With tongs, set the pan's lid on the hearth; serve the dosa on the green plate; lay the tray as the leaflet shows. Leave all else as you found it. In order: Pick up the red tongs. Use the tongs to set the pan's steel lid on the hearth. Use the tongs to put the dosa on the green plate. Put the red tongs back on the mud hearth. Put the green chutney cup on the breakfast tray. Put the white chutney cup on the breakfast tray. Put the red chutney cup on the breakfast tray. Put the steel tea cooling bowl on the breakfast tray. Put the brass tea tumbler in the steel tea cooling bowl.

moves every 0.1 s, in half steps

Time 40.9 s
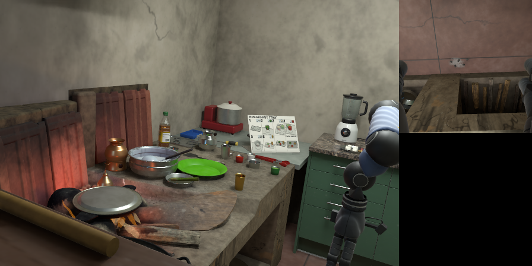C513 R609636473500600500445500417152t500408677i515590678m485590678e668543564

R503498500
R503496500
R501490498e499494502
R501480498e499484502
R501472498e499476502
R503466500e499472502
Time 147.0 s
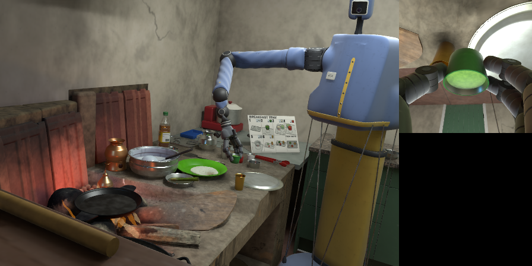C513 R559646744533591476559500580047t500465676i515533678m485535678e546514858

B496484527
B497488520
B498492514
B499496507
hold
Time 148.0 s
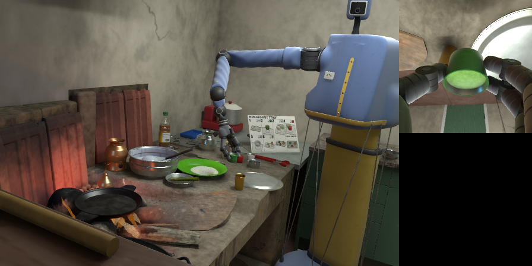C513 R554644748532591474563500577047t500465676i515533678m485535678e543513864

R462484601500538500500
R462484601500538500500
R461484600500538500500
R460486597500540500500
R463488596500540500500
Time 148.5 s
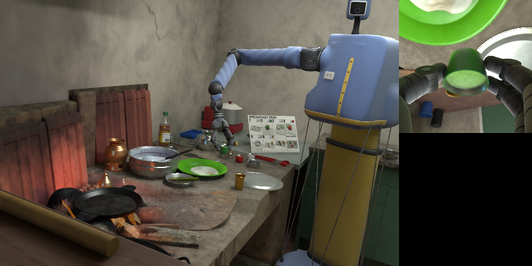C513 R543641774521591465586499550047t500465676i515533678m485535678e563508891

R463488596502538501500
R462490594502538501500
R465494590500538500500
R466496589499540502500e569488554
R466496589500540503500e565494549
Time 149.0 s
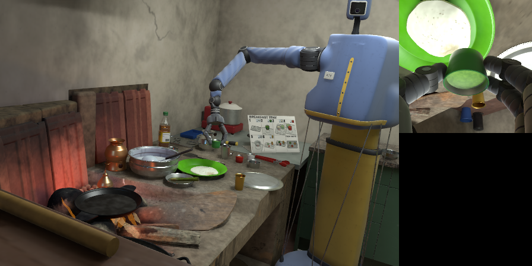C513 R533640799507591460599499517047t500465676i515533678m485535678e582503908

R466496589502538501500e563494543
R467494587500538500500e556492538
R469498588500538500500e554490534
R467496587500538500500e549492531
R467496587502540501500e548496529
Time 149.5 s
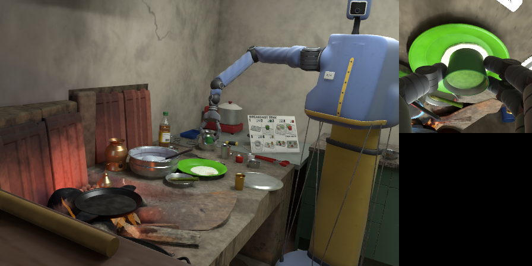C513 R524640821495591459599499485047t500465676i515533678m485535678e598501918

R465496586502540501500e544498524
R467496587500540503500
R465496586500538503500
R465496586502538501500
R465496586500538500500e528504513
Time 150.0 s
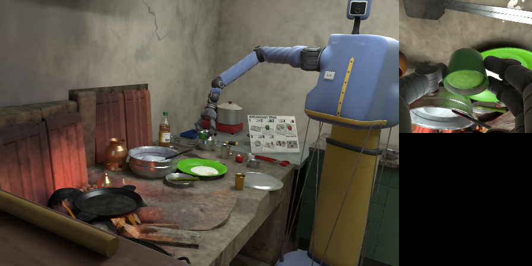C513 R513640846479591465585499448047t500465676i515533678m485535678e609500924

R465496586500540500500e527506514
R465494586502540501500e523508509
R468496586502538501500e519508508
R467496584502538501500e511506505
R465496586502540501500e508508503
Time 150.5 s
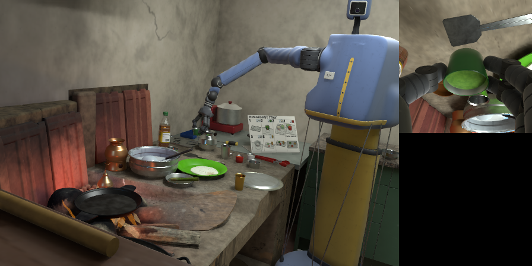C513 R504640870469591474562499421047t500465676i515533678m485535678e616501927

R464494585502540501500e504506501
R464496585502540501500e498508499
R465496583502538501500e492508497
R464496585502538501500e491512496
R464494585502540501500e485510494
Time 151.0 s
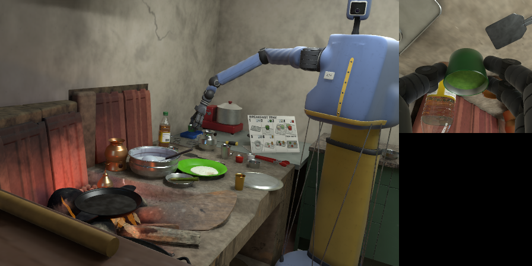C513 R493640894462592487530499405047t500465676i515533678m485535678e618503927

R465496583502540501500e479512492
R465496583502538501500e477514491
R464496585502538501500
R464494585503540500500
R464496585503538500500
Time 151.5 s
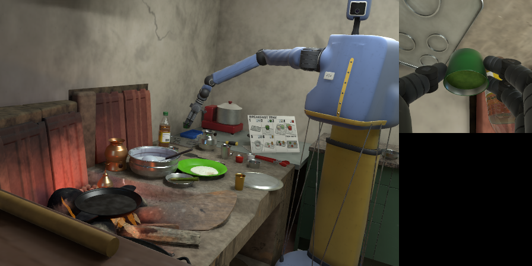C513 R484640917460592502494499400047t500465676i515533678m485535678e613505925

R463500582502536501500e454514479
R466510582502532501500e449516476
R466518582502528501500e436512469
R467532580503520500500e423508460
R467542577503514500500e413508450
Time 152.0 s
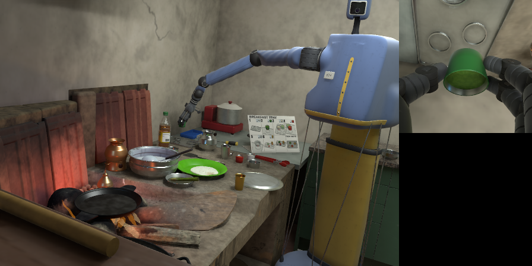C513 R474645940462592512468499405047t500465676i515533678m485535678e601508920

R471546568e411512446
R476542557e407506441
R481536550e403500433
R489524536503500502500e413498440
R495516524
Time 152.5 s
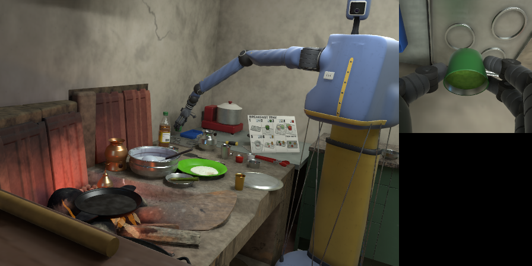C513 R467657956463592514465500406047t500465676i515533678m485535678e582509908

R500514517
R499510512
R505502503500500500500
hold
hold
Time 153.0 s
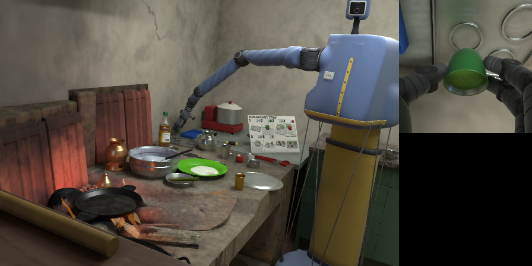C513 R466661959463592514465500406047t500465676i515533678m485535678e575510902

R507508497
R508526499
R507538497
R507536497
R508536496
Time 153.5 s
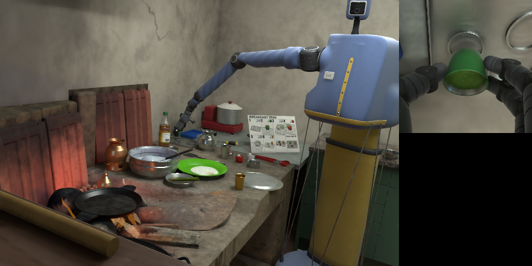C513 R466668959463592514465500406047t500465676i515533678m485535678e567515895

R510532497
R508522499
R507510497
hold
Rt500507499i500495500m500493499
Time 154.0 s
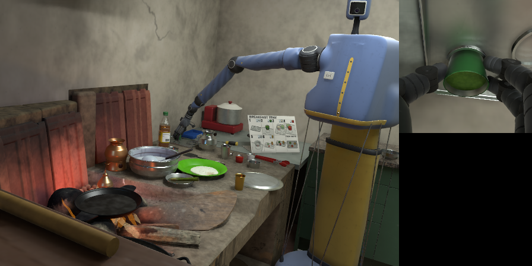C513 R467676959462592514465500406047t500465676i515533678m485535678e564522891

R502496497t500502500i500498500m500498500
Rt500499500i500501500m500501500
R502494497t500498500i500502500m500502500
Rt500497500i500504500m500504500
Rt500496500i500505500m500504500
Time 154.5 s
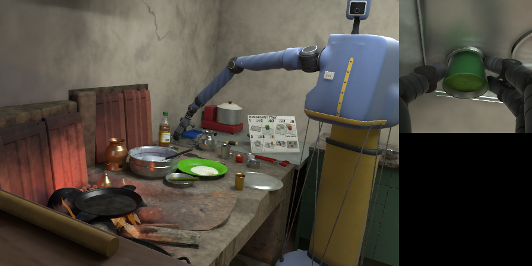C513 R467677959462592514465500406051t500462676i515534678m485537678e564522890

Rt500494500i500507500m500505500
Ri500506500
Rt500497500
hold
hold
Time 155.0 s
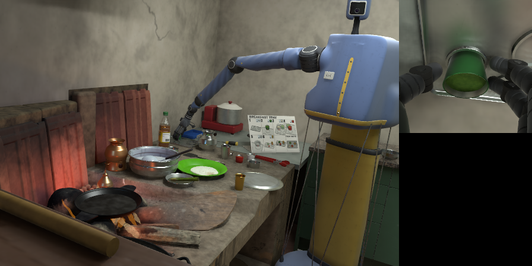C513 R467677959462592514465500406063t500457676i515541678m485542678e564522891

hold
hold
hold
R503486495
R503484495
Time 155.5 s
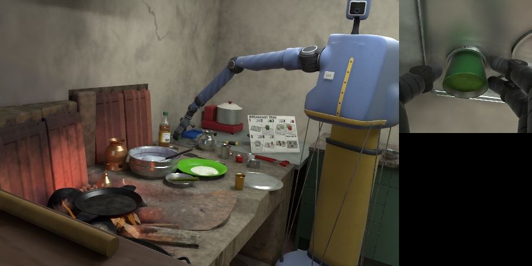C513 R467677959462592514465500406063t500457676i515542678m485542678e564522891

hold
hold
hold
R507474497e505502503
R511456495e521480525
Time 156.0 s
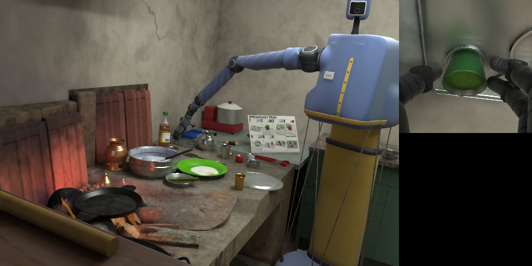C513 R467675958463592514465500406063t500457676i515542678m485542678e565520892

R518434496e539462545
R527424490t500496500i500505500m500504500
R540418482500496500500t500492500i500508500m500508500
R550420472500490500500t500493500m500507500
R560418467498486499500
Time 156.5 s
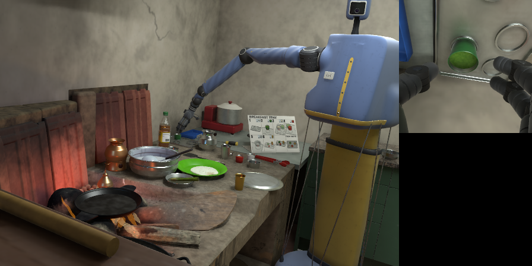C513 R474657954461591514468501405075t500451676i515548678m485548678e586503911

R566418463498486499500
R568418460498484499500e566434535
R567418457498484499500e563434528
R574422452497482498500
R578430453496482499500
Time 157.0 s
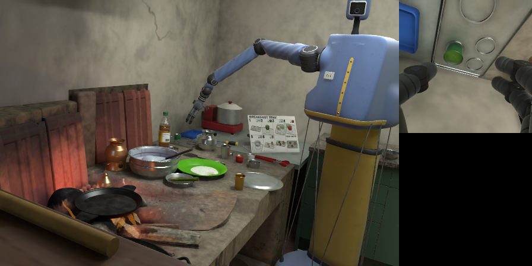C513 R491635944460591509482501402078t500449676i515549678m485549678e611485923

R581448452497480500500
R585462450498478499500
R588478445497476498500e555466512
R594490444497474498500e553472511
R598498442498474499500e550476509
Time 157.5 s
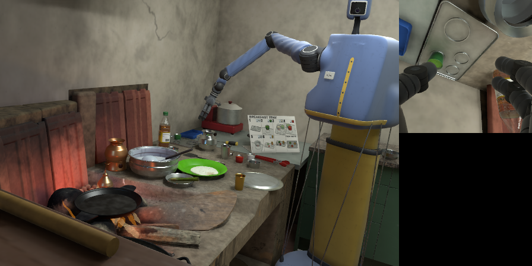C513 R513626930459591500502501400078t500449676i515549678m485549678e630472928

R599500441497474500500
R600502439496474499500
R600500439497472498500
R600502439498472499500e539476501
R597502439498474499500e539480501
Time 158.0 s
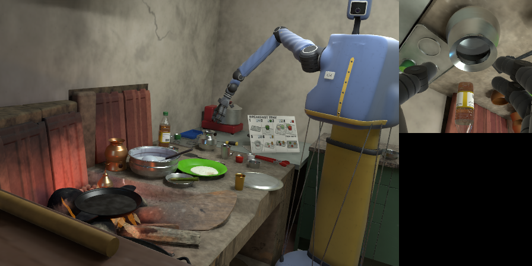C513 R536626916460591491524501403078t500449676i515549678m485549678e644462928

R596500438498474499500e533482499
R597500439498472499500e527478497
R597500439498472499500e527480497
R597500439498474499500e527482497
R597500439498474499500e525484496
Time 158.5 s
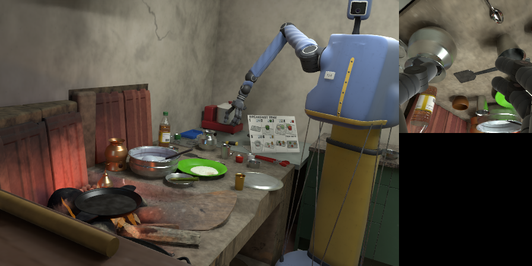C513 R564626898464591482549501413078t500449676i515549678m485549678e654455927

R595498440498474499500e521484495
R594500442498474499500e518486496
R594506442498474499500e514492498
R587516444498478499500e506504502
R579528448498482499500e500518507
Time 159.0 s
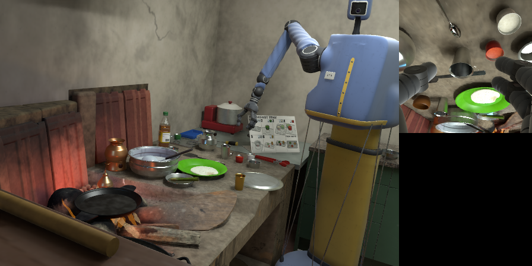C513 R588628883469591474567501426078t500449676i515549678m485549678e661451926

R571546452498486499500e488538513
R564564459498490499500e482558519
R557578462e476576523
R552586466e474588523
R543576471e479580519
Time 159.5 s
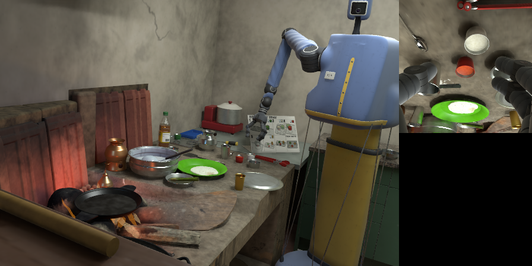C513 R605646872471591470572500431078t500449676i515549678m485549678e658467931

R530556479e483562513
R517530487
R507508493
hold
R500498497
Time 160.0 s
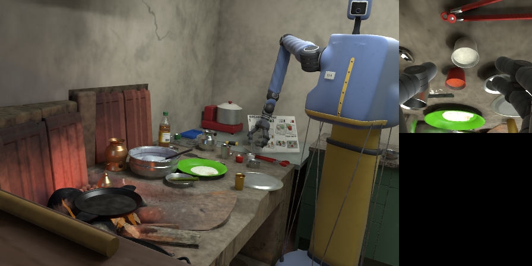C513 R609654869472591471572500431078t500449676i515549678m485549678e657475933

hold
hold
hold
R498502496
R497504498
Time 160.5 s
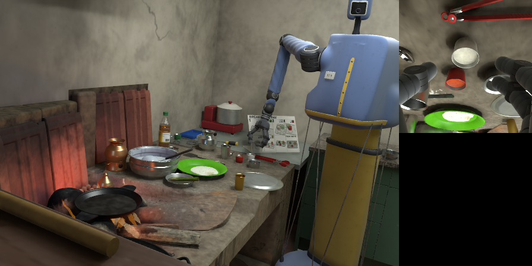C513 R609655869472591470572500431078t500449676i515549678m485549678e656475933

hold
hold
hold
R499506494
R496512492
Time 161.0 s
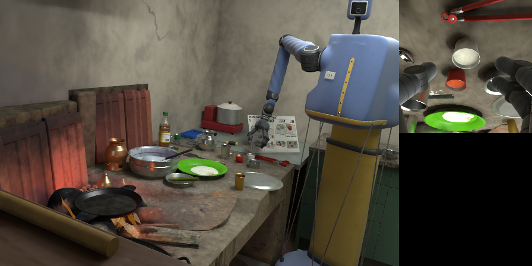C513 R608656869472591470572500431078t500449676i515549678m485549678e655476933

R493514493e520530507
R493514495e578548511
R494516491e615570511
R495522487e614588505
R492530484e602602499
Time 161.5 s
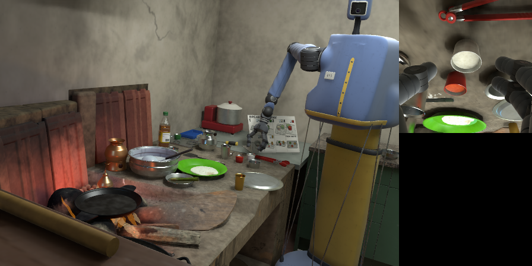C513 R607661867471591470572500431078t500449676i515549678m485549678e676491934

R487536483
R484540484e574612486
R483544483e595630477
R487546481e585632470
R490536483e545598475
